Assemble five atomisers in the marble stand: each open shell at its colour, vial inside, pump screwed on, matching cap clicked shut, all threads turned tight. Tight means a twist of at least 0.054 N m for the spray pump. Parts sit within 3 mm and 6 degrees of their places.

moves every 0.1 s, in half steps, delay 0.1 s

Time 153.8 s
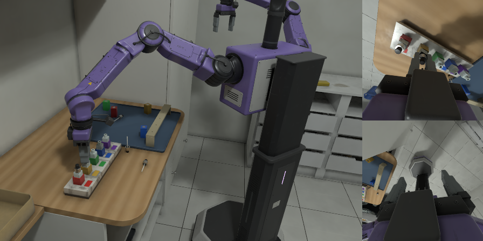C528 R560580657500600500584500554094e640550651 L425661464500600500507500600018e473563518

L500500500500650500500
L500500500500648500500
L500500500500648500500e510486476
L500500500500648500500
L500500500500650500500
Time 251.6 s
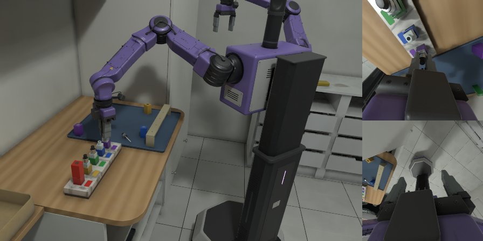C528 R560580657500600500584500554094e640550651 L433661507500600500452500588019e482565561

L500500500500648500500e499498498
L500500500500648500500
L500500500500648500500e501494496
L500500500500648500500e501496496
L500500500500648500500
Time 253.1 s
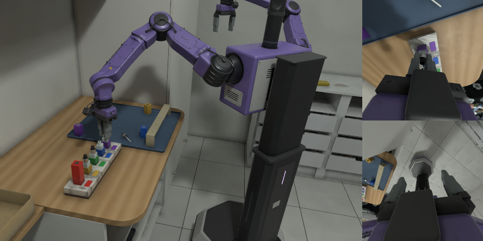C528 R560580657500600500584500554094e640549651 L433661507500600500577500436019e482561558

hold
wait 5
L501498502500516500500e501502502
L501498502500528500500
L501498502500528500500
L500498500
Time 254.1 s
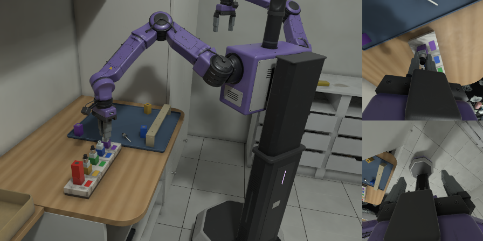C528 R560580657500600500584500554094e640550651 L433661507500600500570500429019e482561558

hold
hold
hold
L500498500501478502500
L500498500501458502512
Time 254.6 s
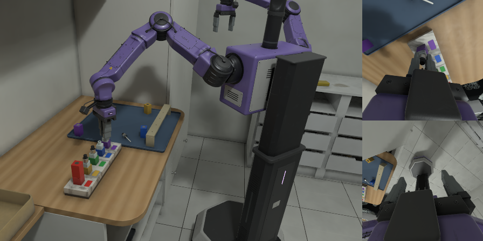C528 R560580657500600500584500554094e640550651 L433661507500600500567500426018e482561558

L500498500501458502500e499504504
L500500500500472500500
hold
hold
hold
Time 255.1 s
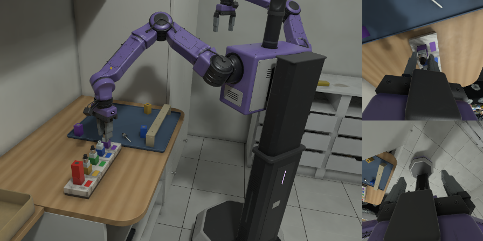C528 R560580657500600500584500554094e640549651 L433661507500600500581500441030e482561558

hold
L502470499
L502446501498498501503
L506432515488482508500
L514442529475462515500e565494586
L521470546462444519500e580530623
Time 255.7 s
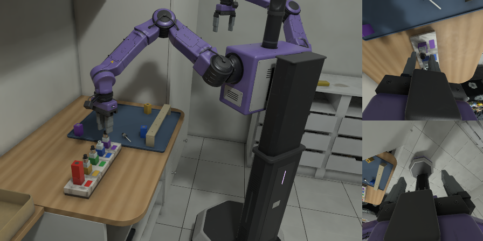C528 R560580657500600500584500554094e640549651 L433654508498600497583500444033e485558560

L526498555453434519500e586566636
L527520559449428516500e585598632
L529530558446426513500
L530534556444426507500
L531532558442426502500
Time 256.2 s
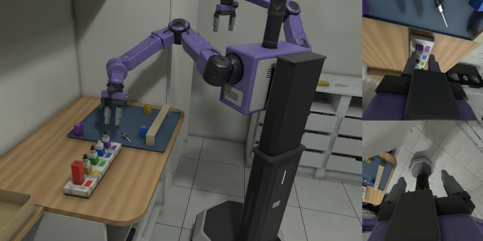C528 R560580657500600500584500554094e640549651 L438654518495593463599500487033e501570584

L533530557443426495500e522610533
L533530559443424489500e494596510
L533530559445424482500
L533532557448426479500
L525542545457440481500
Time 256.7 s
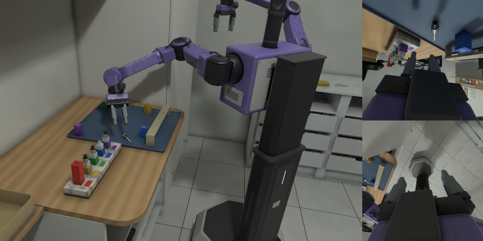C528 R560580657500600500584500554094e640549651 L446661531531569435591499542033e503592590

L517550533471458485500
L511544516485476492500
hold
hold
hold
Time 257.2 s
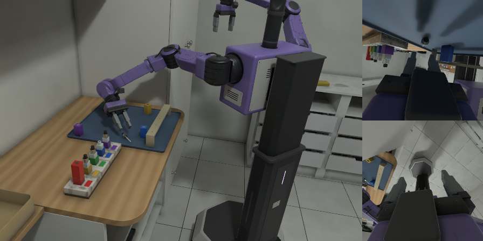C528 R560580657500600500584500554094e640549651 L448668535548557434581500559033e495598585

hold
L498500501
hold
hold
L500516500
L500534500e496528495
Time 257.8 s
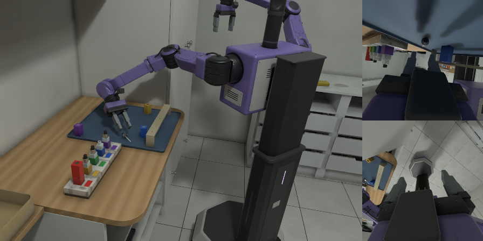C528 R560580657500600500584500554094e640549651 L448668535548558434581500559033e495598585

L500548500
L500550500
L500536500
hold
hold
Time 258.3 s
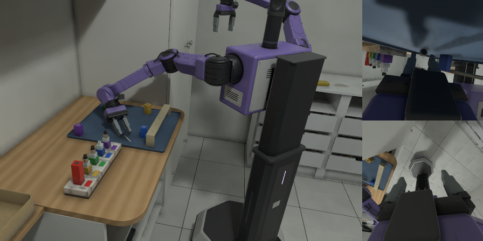C528 R560580657500600500584500554094e640550651 L448676536548558434581500559033e494604583

L502500499500500500479
hold
hold
hold
hold
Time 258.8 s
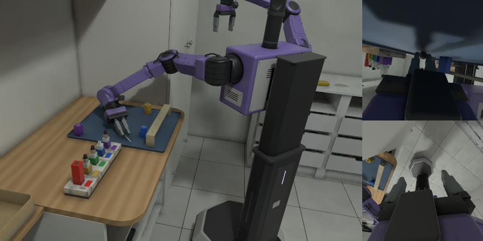C528 R560580657500600500584500554094e640550651 L448676535548558434581500559018e494604583

hold
L500472500
L499442496503498503500
L493414483514490513500e510434514
L488406466527482524500
L484418450538474533500
L481440439545470542500
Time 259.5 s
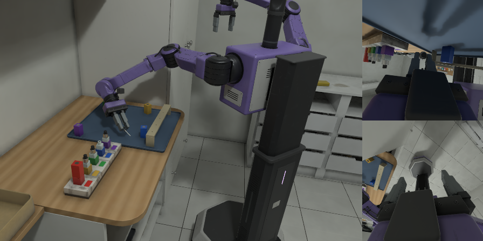C528 R560580657500600500584500554094e640549651 L447664533547566442578500563018e495591584

L480456435546468545500
L477464434545468550500e480418464
L475464434544468552500e481422460
L475464434542466555500e481426455
L475462434539466558500e485424452
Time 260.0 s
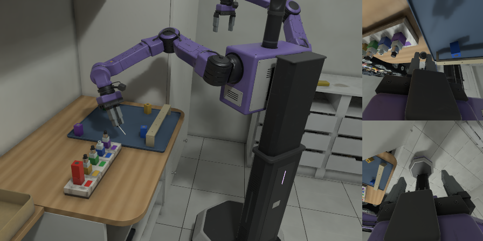C528 R560580657500600500584500554094e640550651 L442655520530592476562500579018e490575577

L475462434537466558500e486426448
L475462432534466561500e489428445
L475462432530468562500e492430442
L475462432526468563500e495434439
L475460432524466564500e497436438
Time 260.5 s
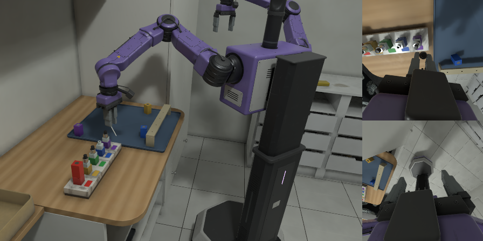C528 R560580657500600500584500554094e640550651 L437648507492600504542500591018e488560566

L475460432522466564500e499442436
L475464432518468566500e499448436
L480490443513474554500e492468440
L486514458509480539500e484486450
L494524477504488522500
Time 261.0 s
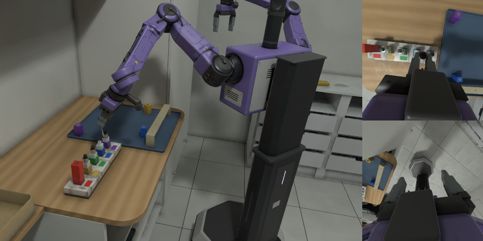C528 R560580657500600500584500554094e640550651 L433642495453588511523500597018e487552556

hold
hold
L500500500
hold
hold
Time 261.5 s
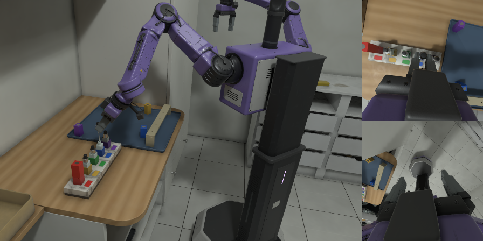C528 R560580657500600500584500554094e640550651 L432645492445583510518500598018e485552552

L500502500501500502500
L499508502
L499512502501500504500
L499512502
L500512500
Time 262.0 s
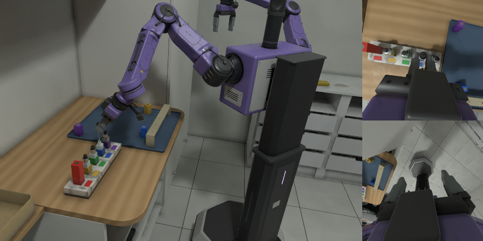C528 R560580657500600500584500554094e640550651 L431646492444582510518500598018e485552552

L500514500
L500516500
L500516500
L500514500
L502514499
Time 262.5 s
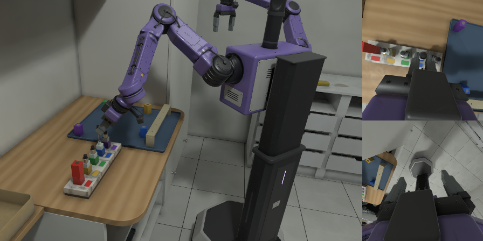C528 R560580657500600500584500554094e640550651 L431649492443582510518500598018e483553550

L502514499
L502516499
L500516500
L500516500
L500516500
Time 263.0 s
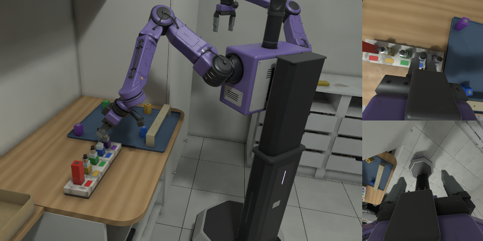C528 R560580657500600500584500554094e640550651 L432652492443582510518500598018e482554549

L500514500
L500514500
L500514500
L500516500
L500516500
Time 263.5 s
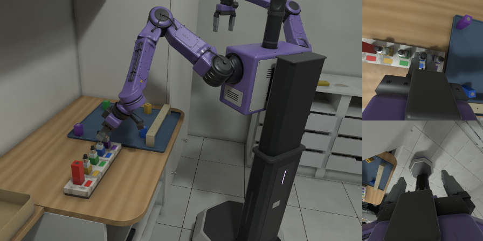C528 R560580657500600500584500554094e640550651 L431655492443582510518500598018e481556548

L500516500
L502514499
L502516499
L502514499
L500516500
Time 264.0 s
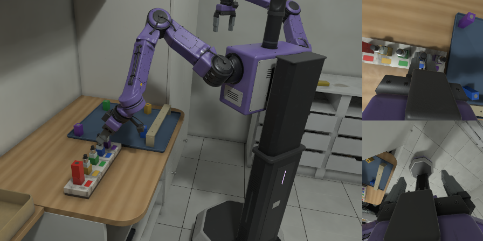C528 R560580657500600500584500554094e640550651 L431658492443582510518500598018e479557547

L500514500
hold
hold
hold
hold
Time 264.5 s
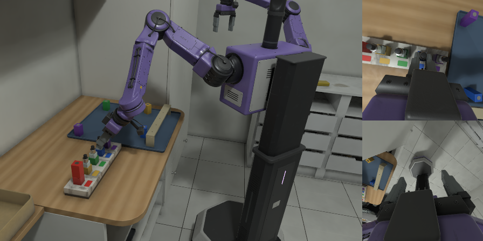C528 R560580657500600500584500554094e640550651 L431660492443582510518500598019e479558546

hold
hold
L498502501
hold
hold
hold
L500502500500500500513
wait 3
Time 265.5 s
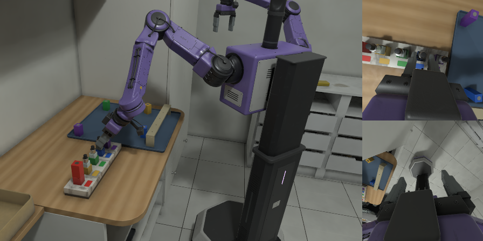C528 R560580657500600500584500554094e640550651 L431660492443582510518500598031e478558546

L500498500499500498500
L500496500500496492500
L498496501497492482500
L498494501496486472500
L498494501496482464500e510512543
L498492501497478459500
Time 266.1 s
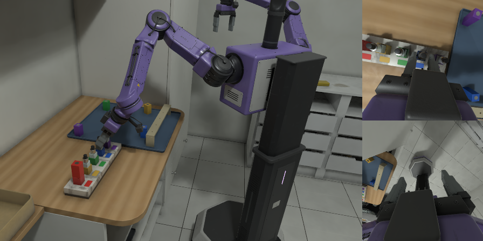C528 R560580657500600500584500554094e640550651 L431660492449586508515500599031e479558549

L498492501496478457500
L498490499498478455500
L496490499498478455500
L498490499500478456500
L498492501501478458500
